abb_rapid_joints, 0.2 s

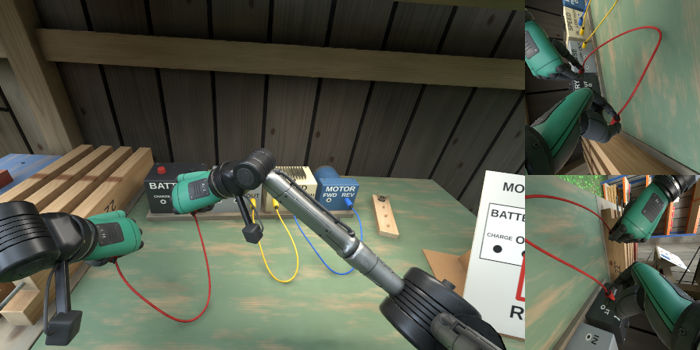R joints 56 26 -39 102 54 -66 -58, 605 -24 117, 65 1 -76, -2 100 0, 4, tips 15 33 124, 16 60 125, 7 45 64, -11 42 57, -22 41 52. L joints 71 51 -65 121 43 -71 -12, 539 132 87, 48 40 -78, -44 88 18, 3, tips 16 -34 124, 16 -60 125, 7 -45 63, -10 -43 57, -22 -41 52. Torso joints 194. Base. Head -18 21. Camera 173 -29 464, 81 -29 -52, -30 -95 6
T_ROB_R: MoveAbsJ [55.8,25.6,-38.7,101.8,53.6,-66.4,-58.1], vmax, fine, tool0;
T_ROB_R: g_MoveTo 3.9;
T_ROB_R: Set_thumb [15.3,33.4,123.9];
T_ROB_R: Set_index [15.6,60.0,125.2];
T_ROB_R: Set_middle [6.8,44.6,64.1];
T_ROB_R: Set_ring [-10.5,42.1,57.2];
T_ROB_R: Set_little [-22.1,41.3,52.2];
T_ROB_L: MoveAbsJ [71.1,51.1,-65.1,121.5,43.0,-70.7,-12.0], vmax, fine, tool0;
T_ROB_L: g_MoveTo 3.5;
T_ROB_L: Set_thumb [15.8,-34.1,123.8];
T_ROB_L: Set_index [16.0,-60.0,125.4];
T_ROB_L: Set_middle [6.7,-45.2,63.5];
T_ROB_L: Set_ring [-10.5,-42.9,56.6];
T_ROB_L: Set_little [-21.7,-41.5,51.6];
Set_torso [194.3];
Set_base [0.0,0.0,0.0];
Set_head [-18.1,21.0];

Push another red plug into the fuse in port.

T_ROB_R: MoveAbsJ [55.1,27.9,-36.9,103.1,48.0,-66.7,-51.2], vmax, fine, tool0;
T_ROB_R: g_MoveTo 0.6;
T_ROB_R: Set_thumb [15.3,40.4,121.9];
T_ROB_R: Set_index [16.6,53.7,123.3];
T_ROB_R: Set_middle [6.7,44.7,64.2];
T_ROB_R: Set_ring [-10.7,42.5,56.8];
T_ROB_R: Set_little [-21.0,40.4,52.0];
T_ROB_L: MoveAbsJ [71.3,49.9,-64.3,113.0,53.2,-55.9,-29.9], vmax, fine, tool0;
T_ROB_L: g_MoveTo 0.0;
T_ROB_L: Set_thumb [16.7,-46.6,119.8];
T_ROB_L: Set_index [17.7,-47.7,121.3];
T_ROB_L: Set_middle [6.7,-45.2,63.3];
T_ROB_L: Set_ring [-10.7,-42.7,56.7];
T_ROB_L: Set_little [-21.7,-41.5,50.7];
